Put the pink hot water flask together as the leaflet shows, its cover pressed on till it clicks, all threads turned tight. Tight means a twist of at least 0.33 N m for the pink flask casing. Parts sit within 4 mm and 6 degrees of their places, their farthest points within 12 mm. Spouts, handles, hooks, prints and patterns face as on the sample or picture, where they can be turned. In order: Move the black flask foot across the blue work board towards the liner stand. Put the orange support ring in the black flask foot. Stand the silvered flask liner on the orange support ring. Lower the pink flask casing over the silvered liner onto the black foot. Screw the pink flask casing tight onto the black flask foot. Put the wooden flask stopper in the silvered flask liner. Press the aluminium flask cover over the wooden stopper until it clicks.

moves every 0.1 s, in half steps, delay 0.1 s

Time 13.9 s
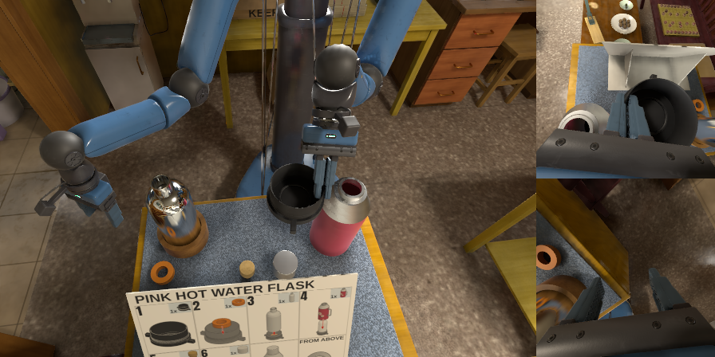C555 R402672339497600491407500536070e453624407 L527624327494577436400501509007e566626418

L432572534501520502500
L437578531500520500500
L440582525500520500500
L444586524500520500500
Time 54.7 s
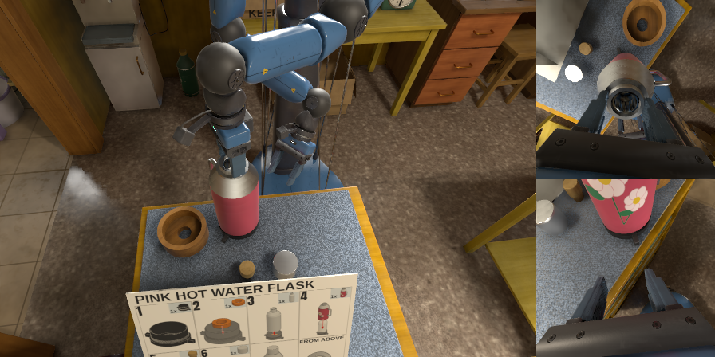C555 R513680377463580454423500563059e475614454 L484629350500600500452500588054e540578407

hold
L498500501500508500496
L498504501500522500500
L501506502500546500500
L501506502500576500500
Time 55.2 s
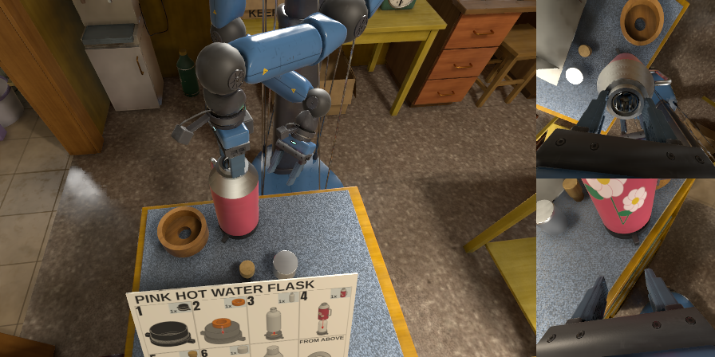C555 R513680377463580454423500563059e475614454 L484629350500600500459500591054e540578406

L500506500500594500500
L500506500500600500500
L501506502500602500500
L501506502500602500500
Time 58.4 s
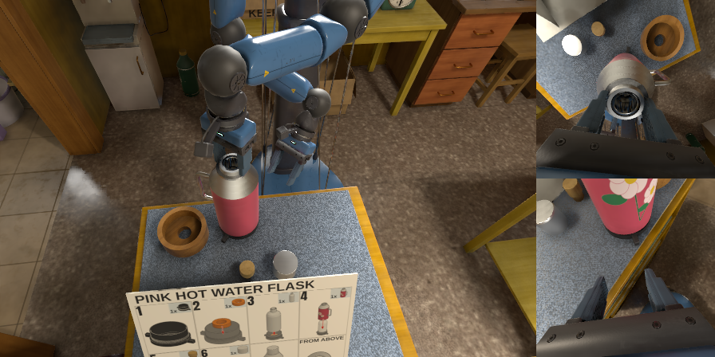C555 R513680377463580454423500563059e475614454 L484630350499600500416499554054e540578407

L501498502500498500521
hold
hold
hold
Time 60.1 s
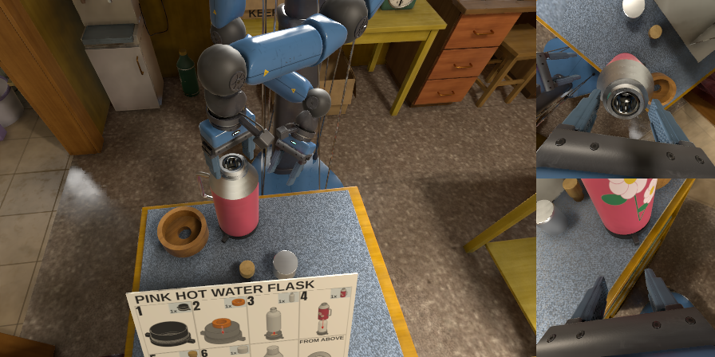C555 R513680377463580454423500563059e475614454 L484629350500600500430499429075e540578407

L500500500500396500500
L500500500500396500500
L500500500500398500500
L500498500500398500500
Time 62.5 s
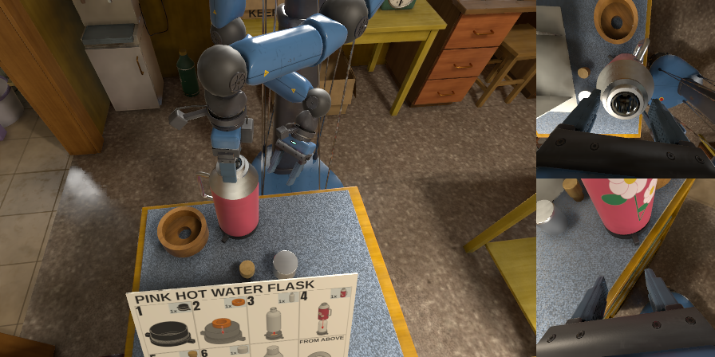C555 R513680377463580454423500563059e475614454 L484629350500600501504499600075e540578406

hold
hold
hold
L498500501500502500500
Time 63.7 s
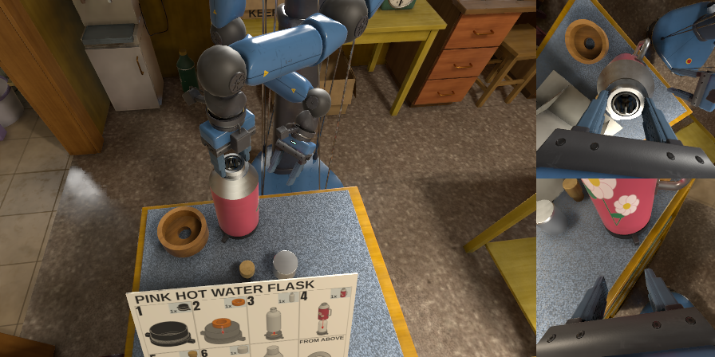C555 R513680377463580454423500563059e475614454 L484630350500600500580500560054e540578406

L501506502500604500500
L500506503499604498500
L500506503499606498500
L501506502502606499500
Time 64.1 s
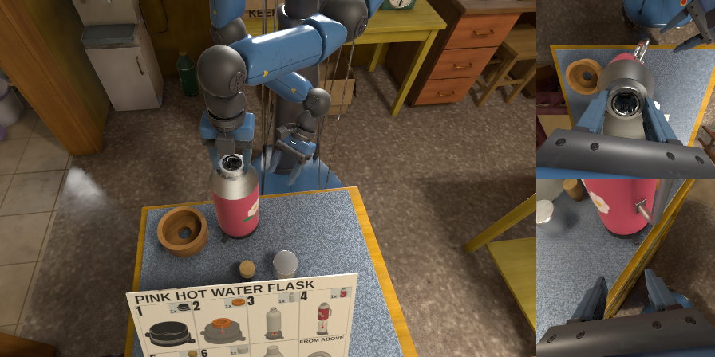C555 R513680377463580454423500563059e475614454 L484630350500600500599500485054e540578407

L501506502502606499500
L501506502502606499500
L501506502499606498500
L501506502499606498500
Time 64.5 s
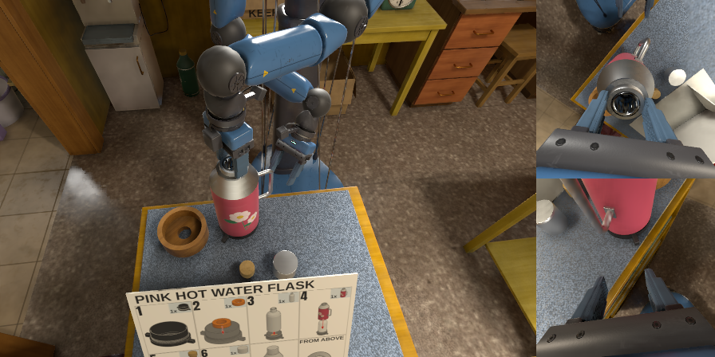C555 R513680377463580454423500563059e475614454 L484630350500600500557500418054e540578406

L501506502500606500500
L501506502502606499500
L501506502502606499500
L501506502500606500500
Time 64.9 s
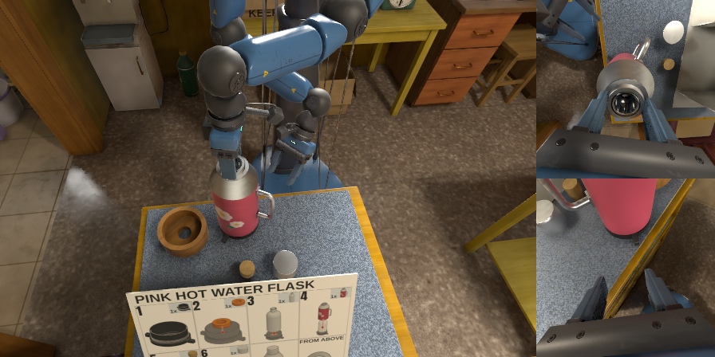C555 R513680377463580454423500563059e475614454 L484630350500600500479500402054e540578407

L501506502500606500500
L501504502500606500500
L501504502500606500500
L501504502500604500500
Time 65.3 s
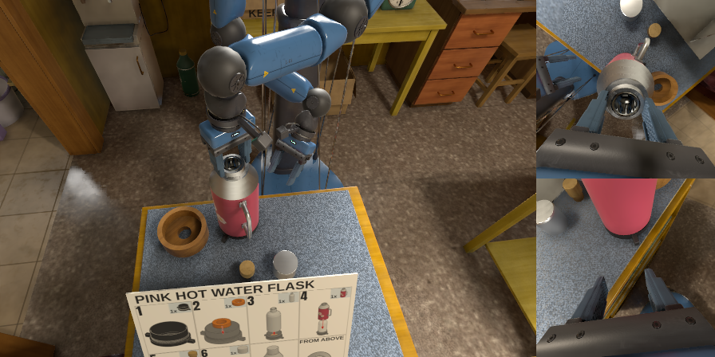C555 R513680377463580454423500563059e475614454 L484630350500600500415500448054e540578407

L501502502500606500500
L500500500500602500500
L500500500500586500500
L501498502500566500500
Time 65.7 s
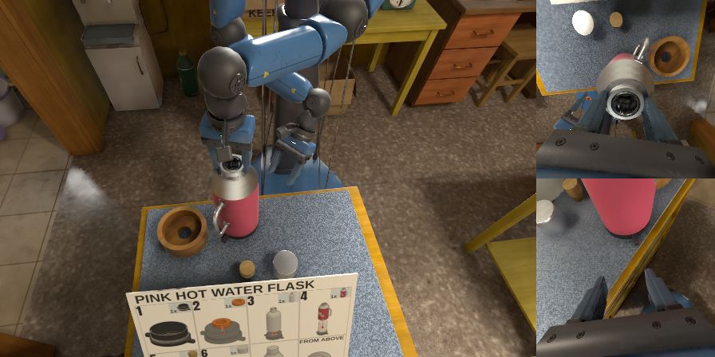C555 R513680377463580454423500563059e475614454 L484630350500600500403500524054e540578407

L500498500500538500500
hold
hold
L501498502500500500521
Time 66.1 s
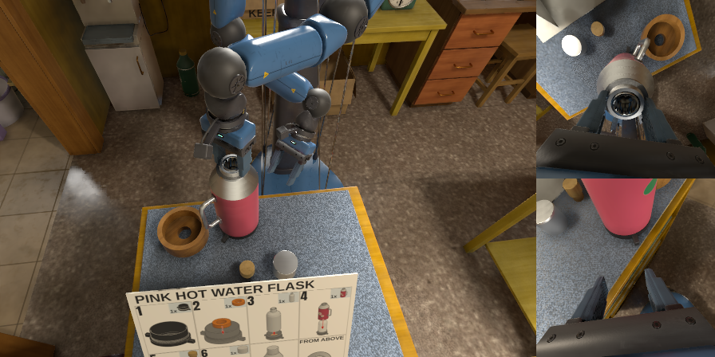C555 R513680377463580454423500563059e475614454 L484630350500600500416499554054e540578407

hold
hold
hold
hold
hold
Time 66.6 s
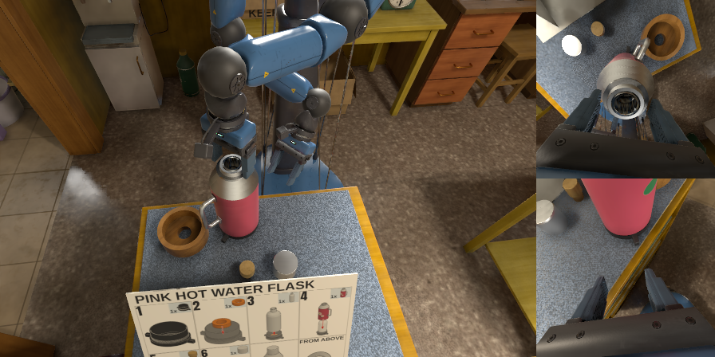C555 R513680377463580454423500563059e475614454 L484630350500600500416499554075e540578407

L500500500500496500500
L500500500500474500500
L500500500500448500500
L500500500500424500500
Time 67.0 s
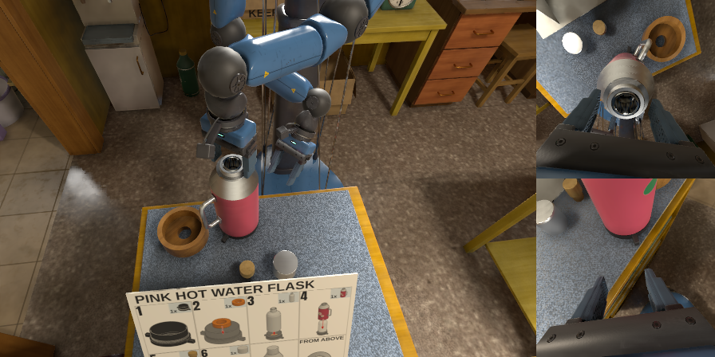C555 R513680377463580454423500563059e475614454 L484630350500600500411499546075e540578407

L500500500500408500500
L500498500500402500500
L498498501500400500500
L498500501500400500500
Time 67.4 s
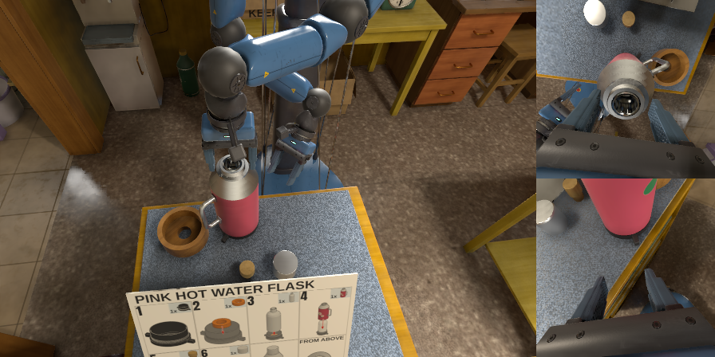C555 R513680377463580454423500563059e475614454 L484630350499600500402500482075e540578407

L500500500500400500500
L501500502500400500500
L501500502500398500500
L500500500500398500500
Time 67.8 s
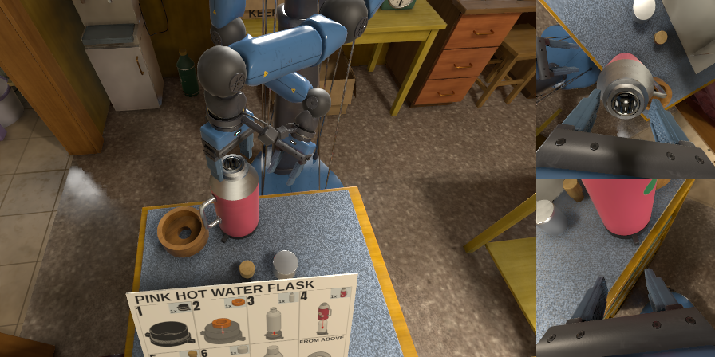C555 R513680377463580454423500563059e475614454 L484630350500600500442500419075e540579407

L500500500500400500500
L500498500500400500500
L500498500500400500500
L500500500500400500500
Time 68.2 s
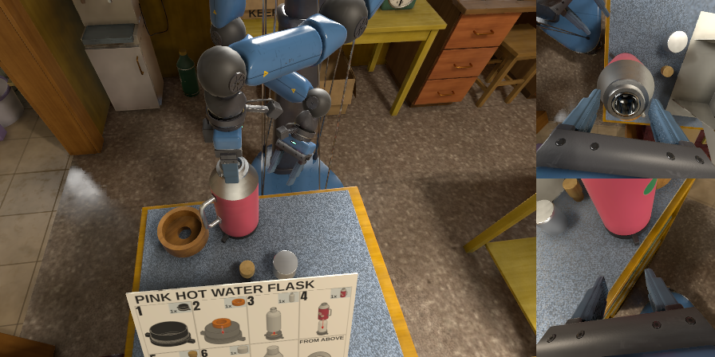C555 R513680377463580454423500563059e475614454 L484630350500600500516500401075e540578407

L501500502500400500500
L500500500500400500500
L500500500500400500500
L500498500501400502500
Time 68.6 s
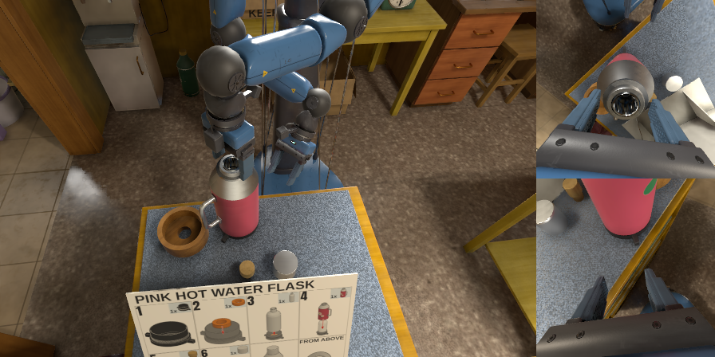C555 R513680377463580454423500563059e475614454 L484630350501600500580499440075e540578407

L500498500501400502500
L500500500500398500500
L501500502500398500500
L501500502500400500500
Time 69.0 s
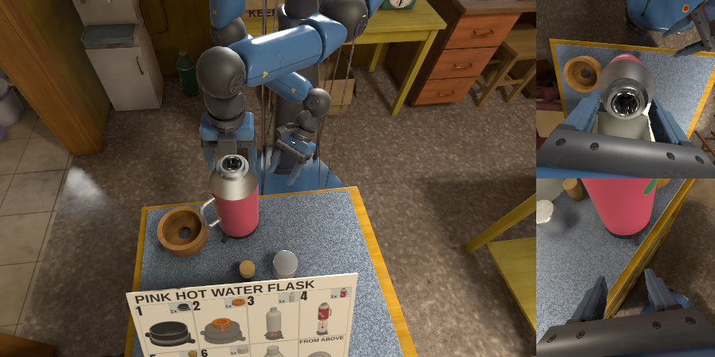C555 R513680377463580454423500563059e475614454 L484630350500600500599500513075e540578406

L500500500500402500500
L500498500500416500500
L500498500500436500500
L500500500500464500500
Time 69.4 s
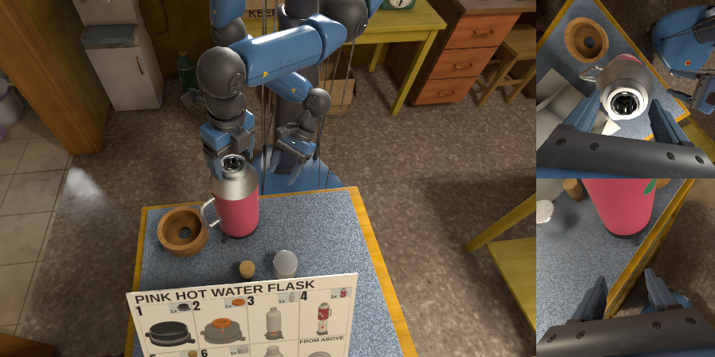C555 R513680377463580454423500563059e475614454 L484630350500600501566500575075e540578406

hold
hold
L500500500500500500460
L500500500500500500460
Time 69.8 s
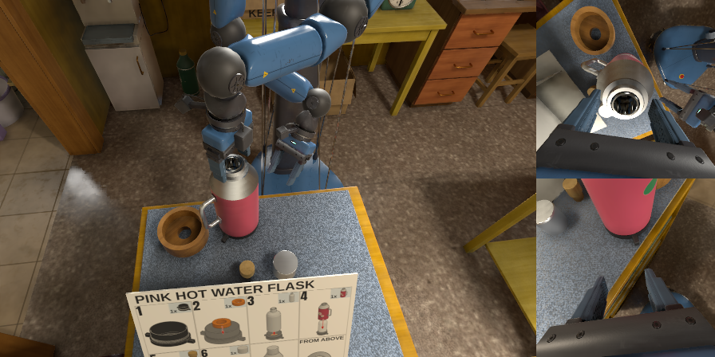C555 R513680377463580454423500563059e475614454 L484630350500600501554499584075e540578406

L500498500500502500460
L500498500500502500460
L500500500500500500460
L501500502500500500490
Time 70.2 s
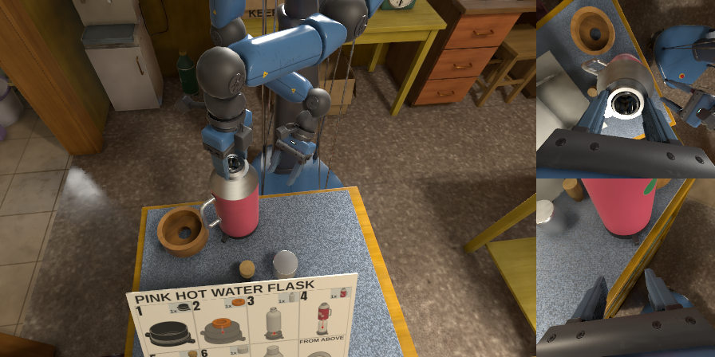C555 R513680377463580454423500563059e475614454 L484630350500600501554499584054e540578406

L501502502500502500490
L501512502500514500490
L500524503500532500500
L501526502500560500500
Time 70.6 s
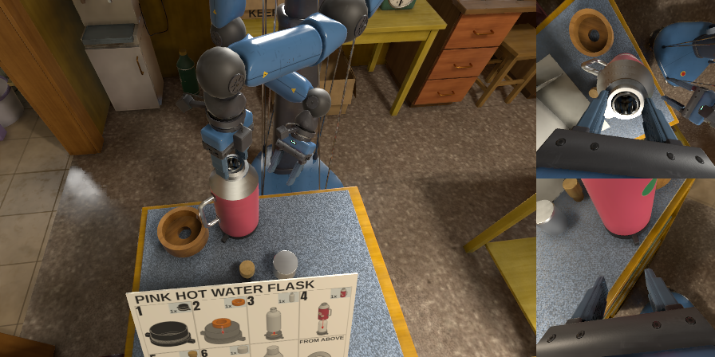C555 R513680377463580454423500563059e475614454 L484630350500600500560500580054e540578406

L501526502500586500500
L501526502502598499500
L501526502502598499500
L501524502502598499500
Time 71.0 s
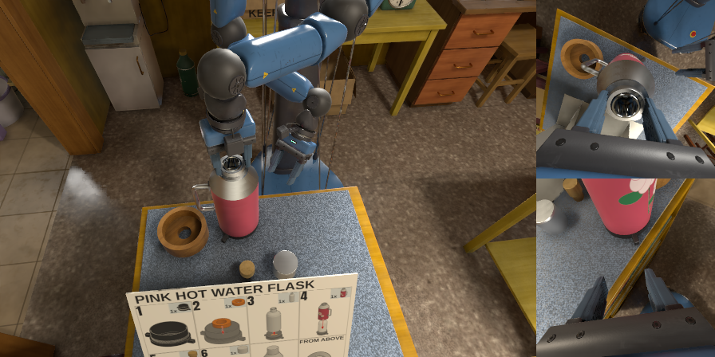C555 R513680378462580454423500563059e475614454 L484631350500600500596500528054e540578406

L501526502502600499500
L503528500502600499500
L503528500502600499500
L501530502502598499500
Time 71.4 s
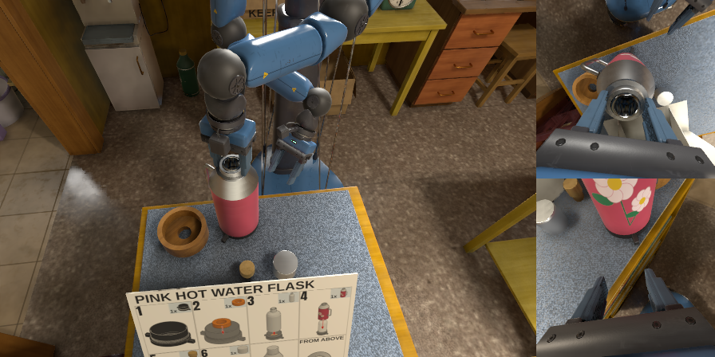C555 R513680378462580454423500563059e475614454 L484631350500600499589500454054e540577406

L501530502502598499500
L501530502502600499500
L503532500502600499500
L503534500500600497500
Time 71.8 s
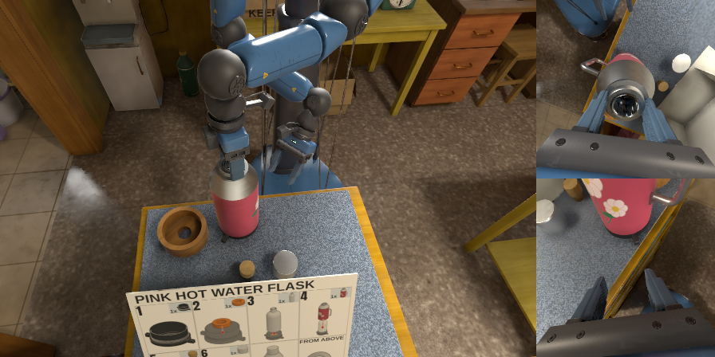C555 R513680378462580454423500563059e475614454 L484631350500600500533500406054e540577406

L503534500499600498500
L503536500499602498500
L504538499499602498500
L504538499499604498500
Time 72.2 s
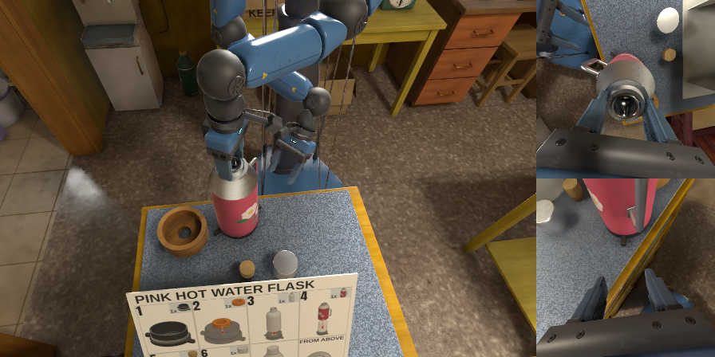C555 R513680378462580454423500563059e475614454 L483631350500600500461500408054e539577406

L504540499499606498500
L504542499500604500500
L504542499500602500500
L504542502500592500500
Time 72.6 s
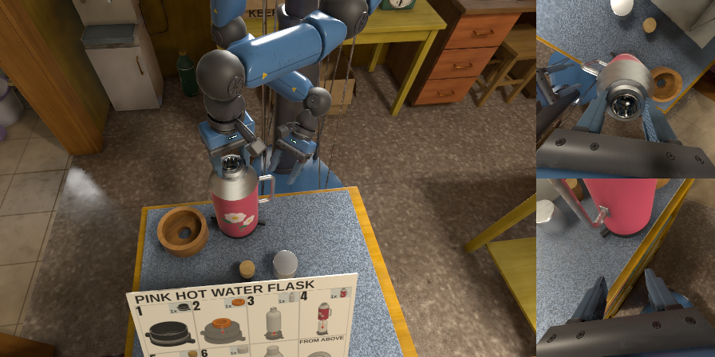C555 R513680378462580454423500563059e475614454 L484631350500600500409500458054e539577406

L504544502500580500500
L504544502500560500500
L506544500500542500500
L504544499500526500500
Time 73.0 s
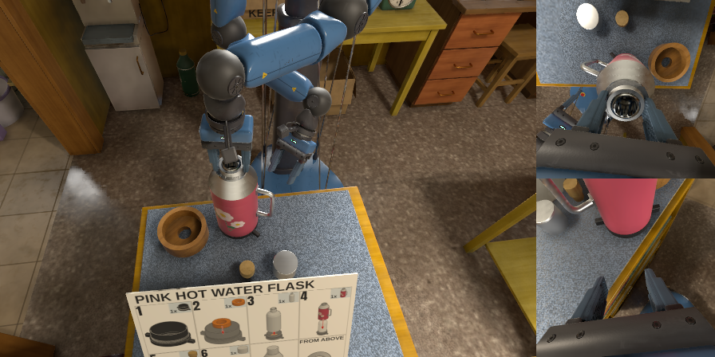C555 R513680378462580454423500563059e475614454 L483631350500600500400500506054e539577406

hold
hold
L504532499
L506522500
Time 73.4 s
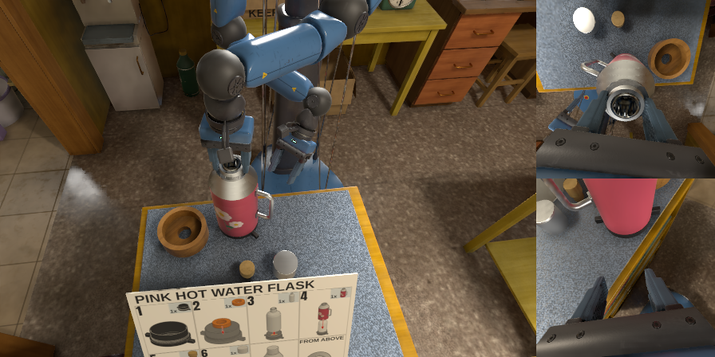C555 R513680378462580454423500563059e475614454 L484631350500600500401500511054e539577406

L503512500
L503502500500504500521
L503500500
hold
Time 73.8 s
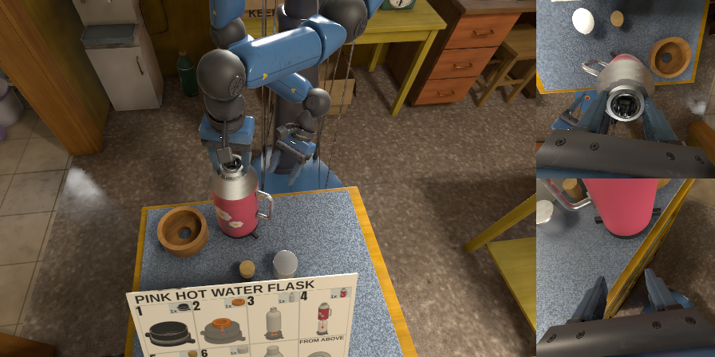C555 R512680377463581454423500563059e475614454 L484631350500600500401500513054e540579407

hold
hold
hold
hold
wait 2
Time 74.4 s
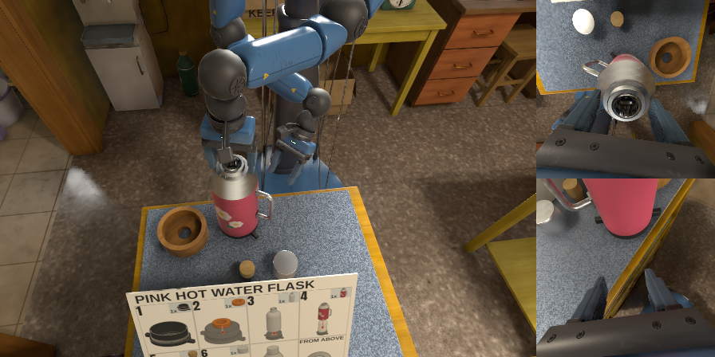C555 R513680377463580454423500563059e475614454 L484631350500600500401500514075e540579407

L502480499
R500498500 L509458492496500501500
R500490503505502496500 L529450472486496502500
R503482503511504491500 L553452452479490503500
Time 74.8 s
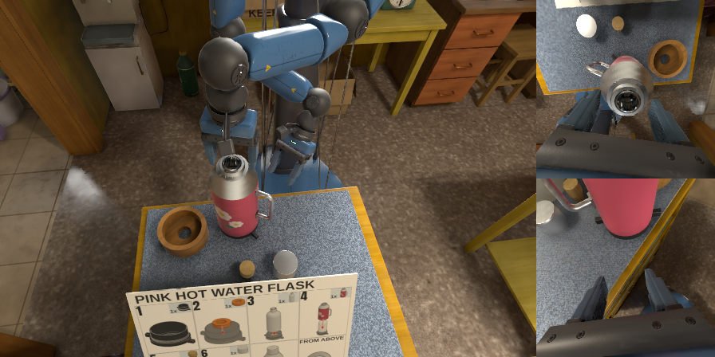C555 R512679377463581454423500564059e475614454 L485625348499600497401500514075e540579407

R508474488517506486500 L567452437473488502500
R514472467520508483500 L575454433470488502500
R522478439520508483500 L576454432467488502500
R525486418520508483500 L576452432466488500500
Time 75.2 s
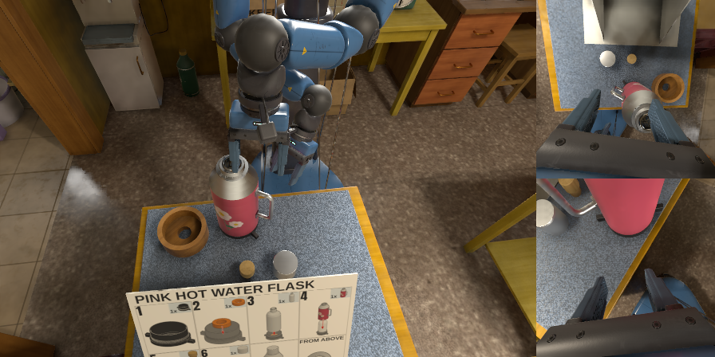C555 R515674373471590467426500567059e478614453 L501615335498597475400499505075e548585407

R527490408518508484500 L576448435469488500500
R527494408514506485500 L577446442470490499500
R527494408512504487500 L577440452475494498500
R526494407512506487500 L578436468477498498500
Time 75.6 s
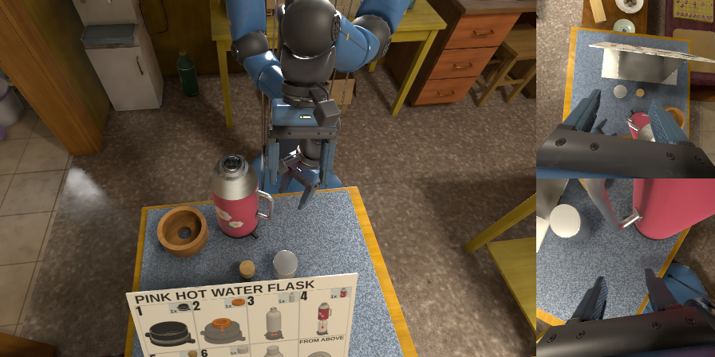C555 R521672352480596481430500571059e490614435 L518603321501589453400499497075e555589407

R523496407511506488500 L574434494484504500500
R518498408509506489500 L572444523492508499500
R509498406506508492500 L571474549496508498500
R493498406503512495500 L570506569497506500500
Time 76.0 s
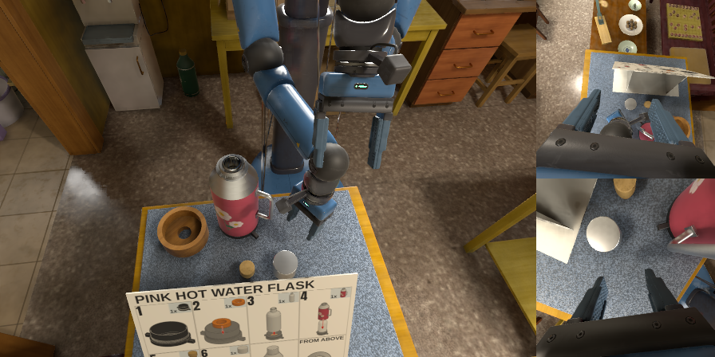C555 R525672331488599490433499575059e499607413 L534590322499583444400499501075e562593407

R468500417498514501500 L565528576497502500500
R443502430491516511500 L564538577496498498500
R423504456486516517500 L561544577496498498500
R411504479483516523500 L558548577496498498500
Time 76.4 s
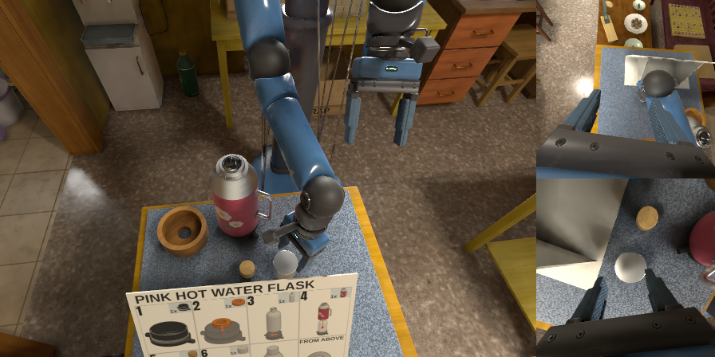C555 R516672313483598489442500582059e502597395 L549596338499581441400500502075e573604421

R411506500482516526500 L557552575494496500500
R420506508484512524500 L555552574494496500500
R438504511489508520500 L556552571496496501500
R458502507492506515500 L553550565497496500500
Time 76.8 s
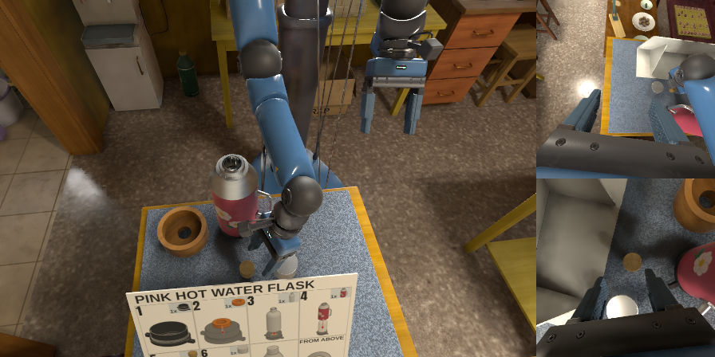C555 R498673313465592480451500587059e498600399 L562607354500578438400500500075e584613443

R479500503 L541540551497496500500
L527526535497498500500
L513514518
hold
